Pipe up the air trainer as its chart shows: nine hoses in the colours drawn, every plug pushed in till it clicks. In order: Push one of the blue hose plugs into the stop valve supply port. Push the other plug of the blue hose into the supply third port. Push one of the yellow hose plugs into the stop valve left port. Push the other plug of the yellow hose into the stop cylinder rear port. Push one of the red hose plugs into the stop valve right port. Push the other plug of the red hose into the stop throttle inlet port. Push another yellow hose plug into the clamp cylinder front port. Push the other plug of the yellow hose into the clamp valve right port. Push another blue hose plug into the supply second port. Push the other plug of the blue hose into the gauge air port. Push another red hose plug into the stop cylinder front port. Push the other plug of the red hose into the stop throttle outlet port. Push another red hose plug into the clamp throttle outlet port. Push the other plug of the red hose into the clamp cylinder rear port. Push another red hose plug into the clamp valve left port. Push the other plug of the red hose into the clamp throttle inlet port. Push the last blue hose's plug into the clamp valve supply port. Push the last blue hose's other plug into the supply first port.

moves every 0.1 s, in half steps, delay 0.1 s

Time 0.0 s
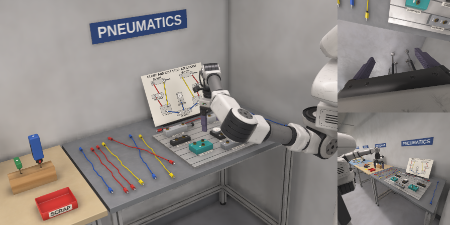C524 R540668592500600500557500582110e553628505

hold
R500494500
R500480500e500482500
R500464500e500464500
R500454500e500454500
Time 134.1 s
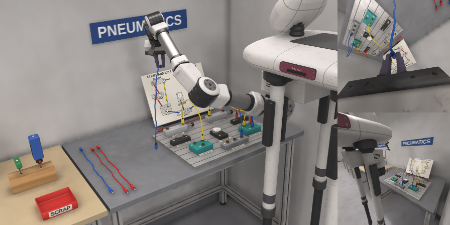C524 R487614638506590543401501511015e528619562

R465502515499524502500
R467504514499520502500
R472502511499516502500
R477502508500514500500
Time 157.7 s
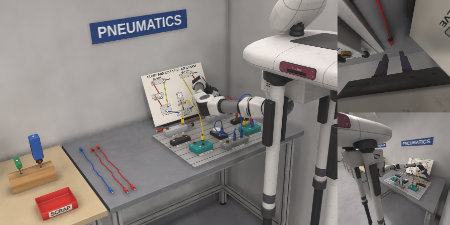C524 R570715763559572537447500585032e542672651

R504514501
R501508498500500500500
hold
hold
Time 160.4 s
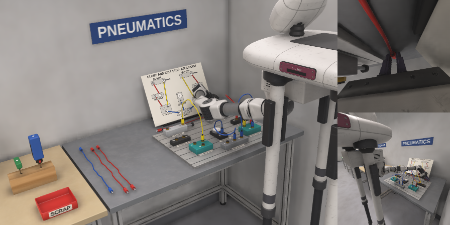C524 R571723763561571536449500586015e544675652

R500482500
hold
hold
hold
R500494500
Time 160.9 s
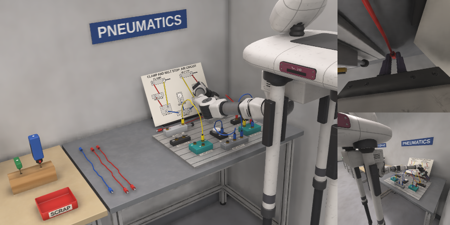C524 R571721763561571536449500586015e543674652

R500484500499500502500
R501470498496502507500
R499458496492502514500
R500442492485504527500
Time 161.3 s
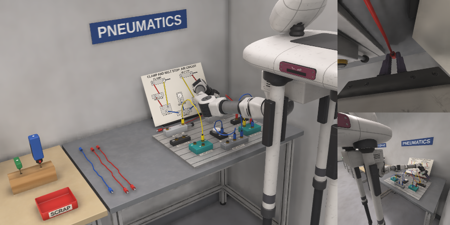C524 R571716763559573535449500586015e543672652

R499430487477506539500
R499424481472510552500
R498424477467512564500
R496430468465512569500
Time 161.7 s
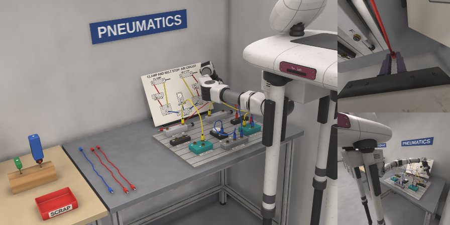C524 R571700759528595514455500589015e548648661

R497440458466512574500
R494462447467512576500
R493482440467512576500
R494510438470512573500
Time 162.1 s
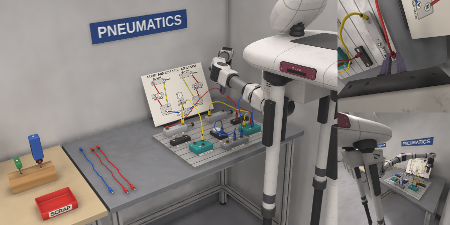C524 R570691750482598493462499593015e557635666

R495530441474510568500
R496544451479508555500
R497550464485508541500
R498546477490506528500
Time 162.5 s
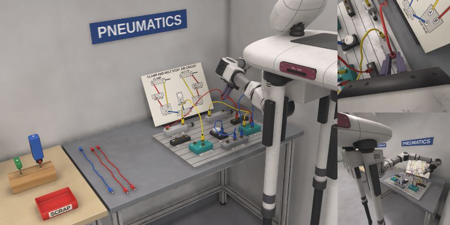C524 R569698738438576480470500595015e567633671

R499538487494502515500
R501526496498500506500
R501516498499500502500
R501508498
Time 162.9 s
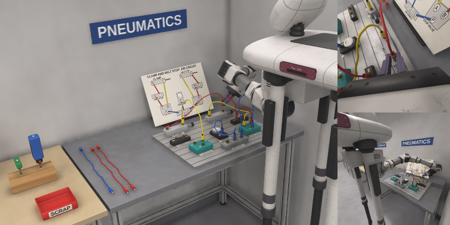C524 R569704737432571479470500596015e569636672

hold
hold
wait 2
R502506501
R502512499
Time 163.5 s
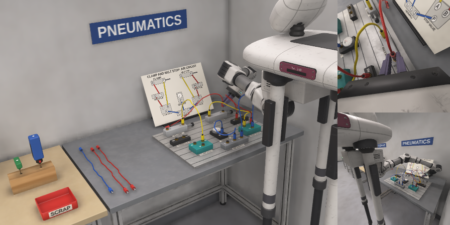C524 R569705737432571479471500596015e569636672

R502516499
R500514500
R500514500
R500514500
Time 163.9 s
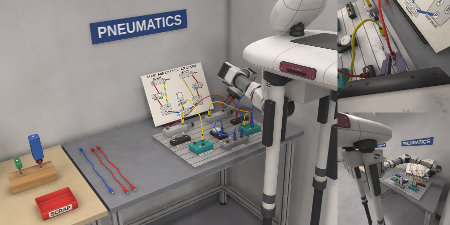C524 R569708737432571479471500596015e569638673

hold
hold
hold
R500510500
R500514500
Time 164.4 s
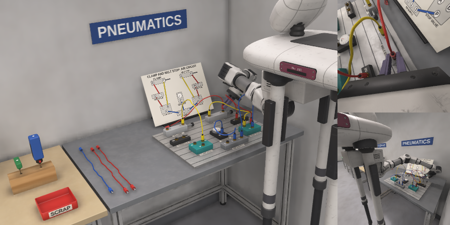C524 R569709737432570479471500596015e569638673

R500520500
R500524500
R500528500
R500532500
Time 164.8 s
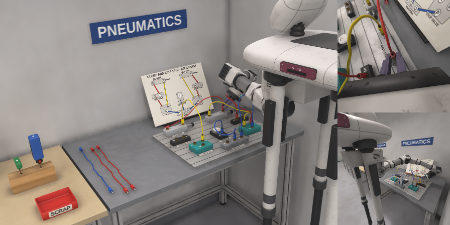C524 R569710737431570479470499596015e570639674

R500518500
R500510500
R500504500
R500498500
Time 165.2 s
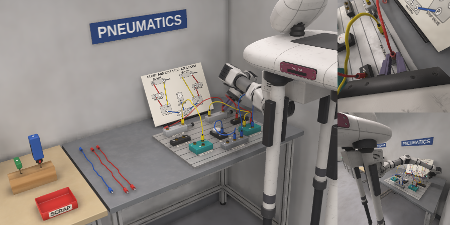C524 R569711737431570479470500596015e570640674

R500496500
hold
hold
hold
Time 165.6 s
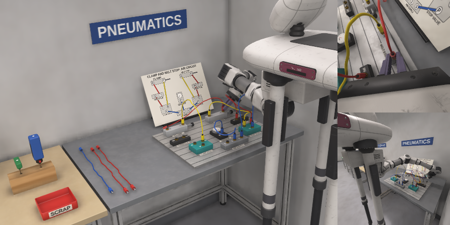C524 R569711737433571479471500596015e569639673

R500496500500500500517
R500498500
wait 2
R502500501
R506498502
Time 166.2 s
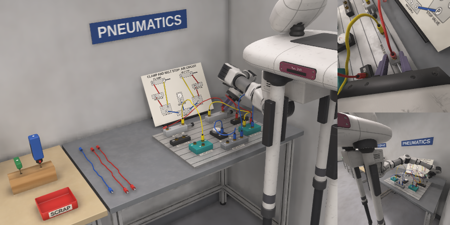C524 R569710737433571479471500596032e569639673

R510490503
R515478504501498498500
R519470505502494494500
R513460506506484487500e507470498
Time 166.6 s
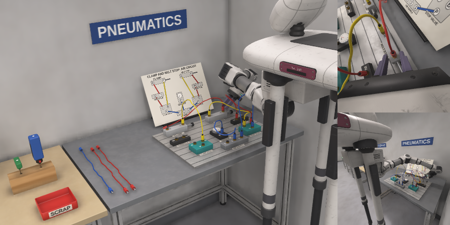C524 R572707737433572479470500595032e571638674

R503450503510474478500e494460490
R485440496517462467500
R470438490523450459500
R454436488531442454500
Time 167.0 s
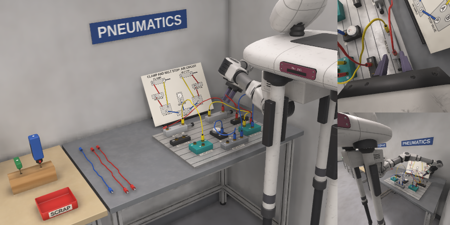C524 R572698738449582474454499589032e568631671

R448436486537438454500
R444438483544436458500e390482407
R440442484549436463500e391488390
R434452482553436471500
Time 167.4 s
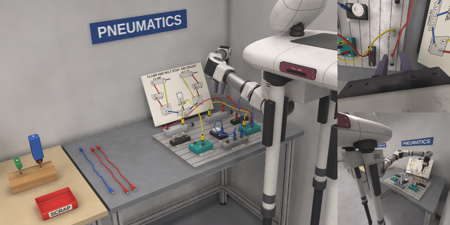C524 R562684735488598485420499560032e548626655

R431460480556434476500
R427474478560436483500
R423484477561436489500
R417494476558436499500
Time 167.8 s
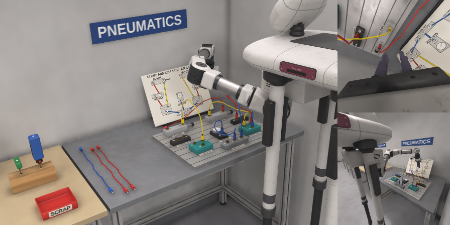C524 R545676730502595531400499509032e525623619

R414498475555434504500e476490390
R412500474545430508500e486498422
R406502473534426511500e494500459
R401512474522420512500e501498498
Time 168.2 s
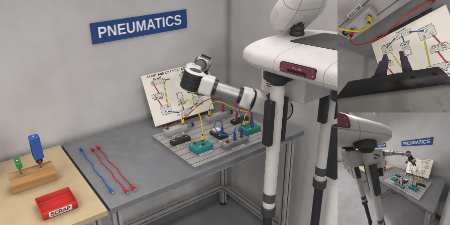C524 R528675725479579557406499466032e522622603

R401520474512416509500e496524530
R405536475505412505500e498540562
R411556476499410502500
R421574479499410502500
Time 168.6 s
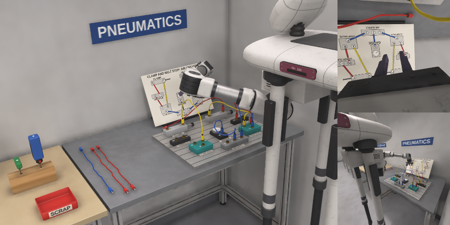C524 R506681719440571537448501414032e522628612

R429588479498410501500
R435596481498410499500e529558607
R443598483498416499500e537564603
R452590485499428502500
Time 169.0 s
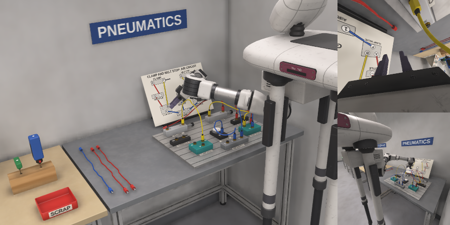C524 R492697715430571498503500400032e525637627

R464580488498442501500
R476564489498460499500
R488548493500476500500
R493532496500488500500
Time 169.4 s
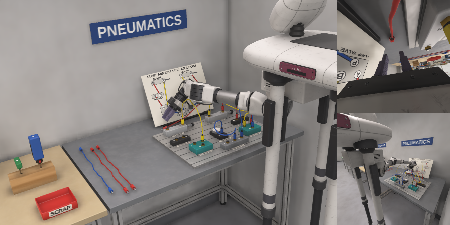C524 R483714712437571468546500411032e533652644

R498520499
hold
R502502501
hold
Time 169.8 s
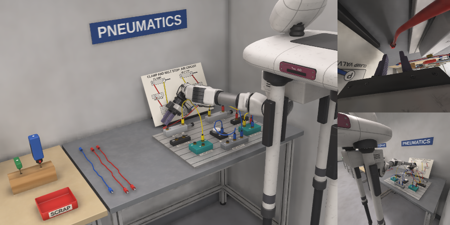C524 R483718712438571466549500413032e534654645

hold
hold
R502504501502506494494
R502508501505512489500
R502514499507520483500
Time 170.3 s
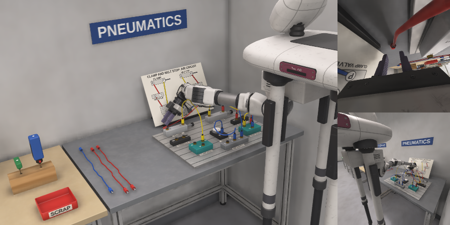C524 R483719712439573468546500411032e533654645

R502516499508526479500
R502518499507524481500
R502518499506518485500
R502520501505510491500
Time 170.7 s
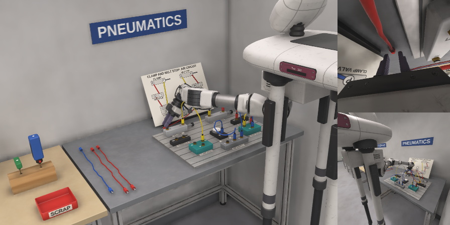C524 R483722711445582482531499405026e528653636

R500518500
R502514501
R500510500
hold
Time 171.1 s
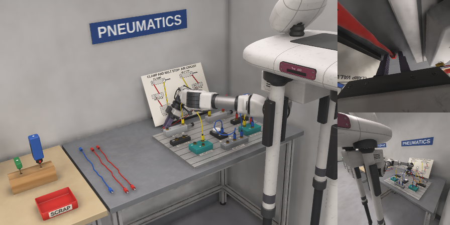C524 R484725711447583484528500404026e527655634

hold
hold
R499500502500500500475
hold
hold
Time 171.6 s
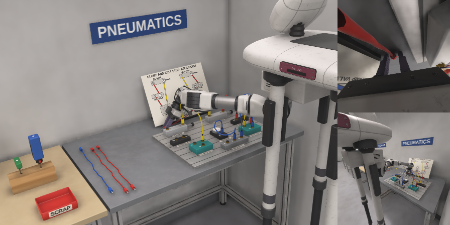C524 R484726712447583484528500404016e527655634

hold
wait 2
R500496500
R500490500
R500480500
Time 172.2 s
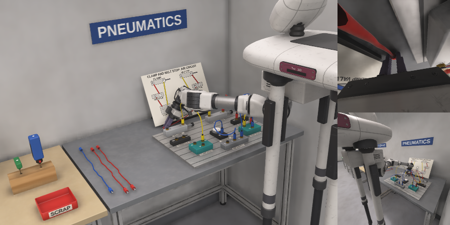C524 R484725712447583484528500404015e527655634

R500474500
R501478498
R501490498
hold
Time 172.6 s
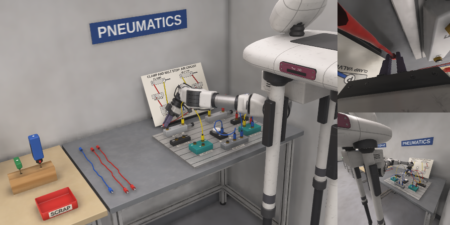C524 R484721712447583484528500404015e526653633

hold
R500498500
R502492501
R504484501
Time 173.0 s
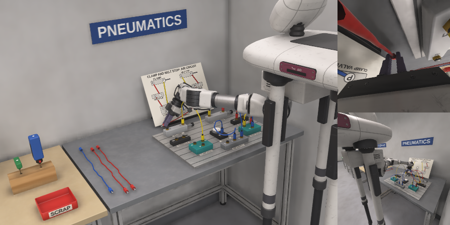C524 R484720712447583484528500404015e526652633

R508470502
R513456506499502502500
R522436510499504502500
R532420513499506504500
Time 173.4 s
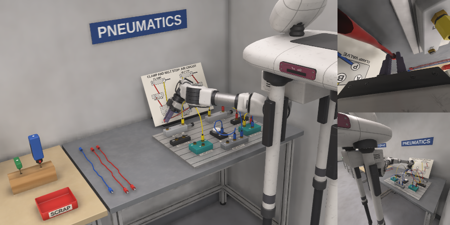C524 R487711713446583485527500404015e526647633

R541406517497508505500
R548400521496512507500
R555394525497514510500
R559394526499516510500
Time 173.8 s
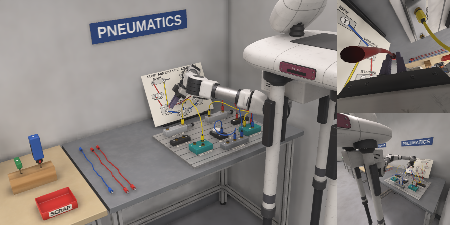C524 R495693716441580488520500402015e528638633

R563394527498520508500
R565396528498524506500
R568398531499534504500
R572402534499544502500
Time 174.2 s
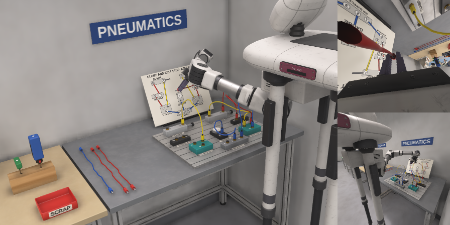C524 R509670722436576497504500400015e531626635

R578408535501554498500
R581412538500562494500
R583416539498568493500e493496486
R585422539496572493500e491510494
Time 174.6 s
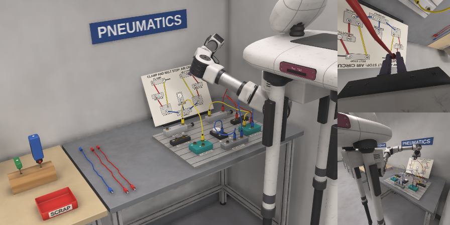C524 R528648731444578527457500410015e533616631

R581436536494576492500e493508494
R581446536494578492500e497506497
R582460532493580494500e497514505
R581472530493582494500
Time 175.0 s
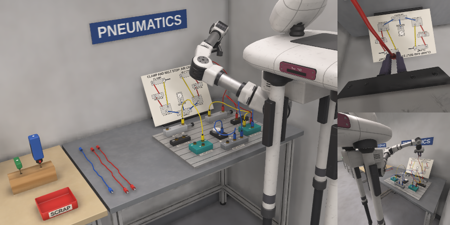C524 R545636738470582548415499448015e532618631

R579482529493584496500
R580490527490586497500
R579500523485586500500
R574512518481584503500
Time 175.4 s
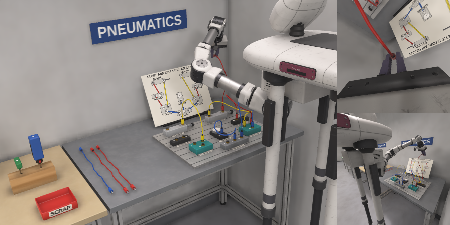C524 R562634744503587550400499507015e534623638

R569524514476582506500
R566534509472580511500
R562544502470578519500
R559552497470576527500
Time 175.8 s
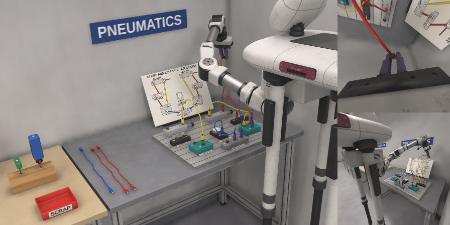C524 R576641746519595524422500562015e546624653

R554562492472574534500
R549570486475570541500
R545580477477566548500
R542586468480562553500e530498518
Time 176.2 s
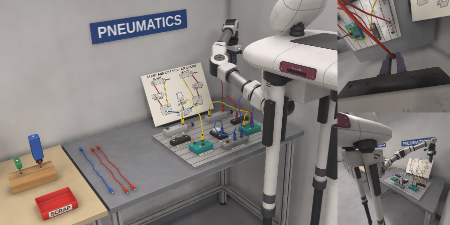C524 R586653744501600502458499591015e556624661

R536598458486558554500e514496508
R529604452491552556500e505502503
R522606448497546551500e499512504
R516602446500540546500e497514503
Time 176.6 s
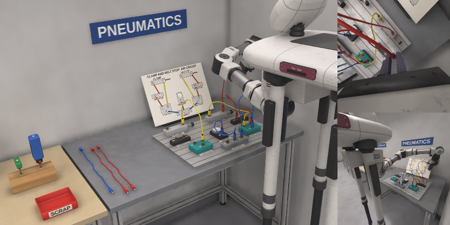C524 R593674735461592500499499600015e560624664

R508598446501530535500e493518502
R503592451503522528500e493522502
R499582458504516518500e497516503
R499572467501512511500e507498504
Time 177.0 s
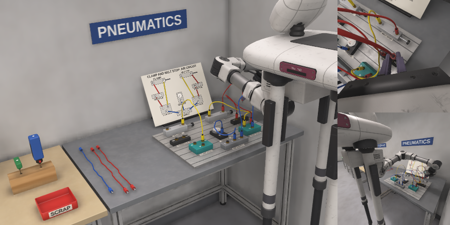C524 R595695725440579512520500598015e559628665

R497556479500506506500e509496505
R499542487501502504500
R500528494
R501518498
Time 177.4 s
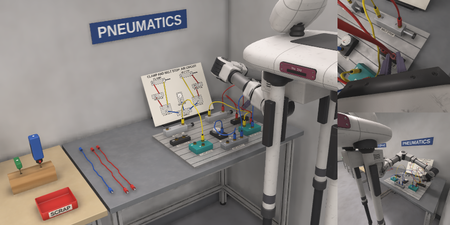C524 R594707720437576515524500597015e560630666

hold
hold
hold
hold
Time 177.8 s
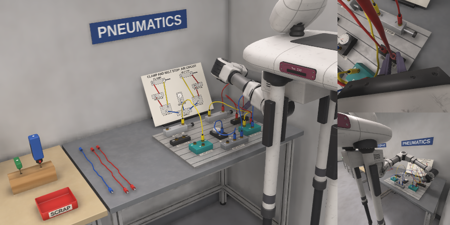C524 R594708720437576515524500597015e560630666

hold
R498500499
R498506499500502500500
R498512501
R499514502
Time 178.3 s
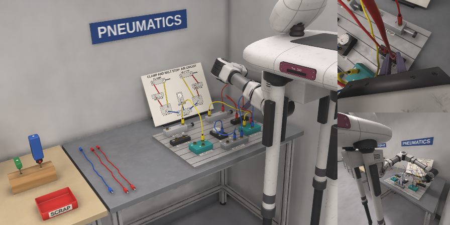C524 R594708720437576516525500597015e560631666

R500514500
R501514498
R500514500
R500510500
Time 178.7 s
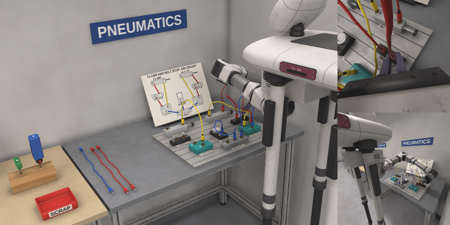C524 R594711720437576516525500597015e560632667

hold
hold
hold
R500508500
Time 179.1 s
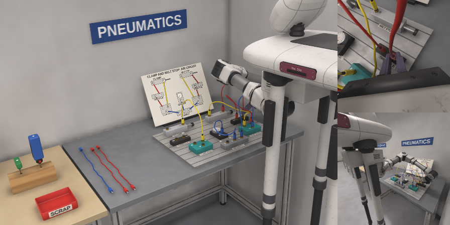C524 R594711720437576516525500597015e560632667

R500512500
R500520500
R500522500
R500528500
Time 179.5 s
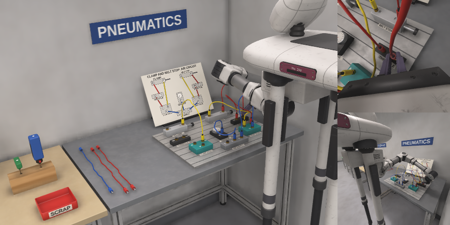C524 R594712720436575516525500597015e561633668

R498530499
R498522499
R500510500
R500502500
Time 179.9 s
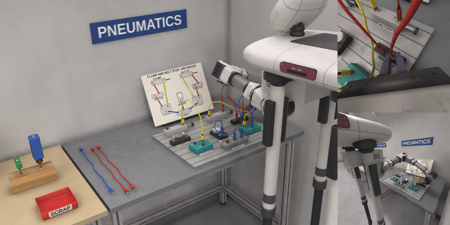C524 R594714721436575517525500597015e561634668

R500496500
hold
hold
hold
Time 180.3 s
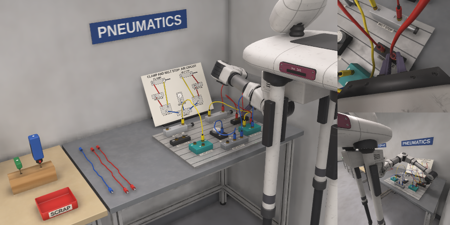C524 R594714721437576516525500597015e560633667

R500496500500500500517
R500498500
hold
R500500500
R502500501
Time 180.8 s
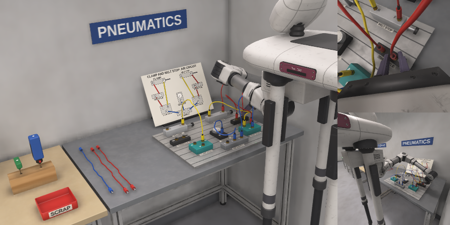C524 R594713721437576516525500597032e560633667

R506498500
R511490497
R519476493501500498500
R522462489498504493500
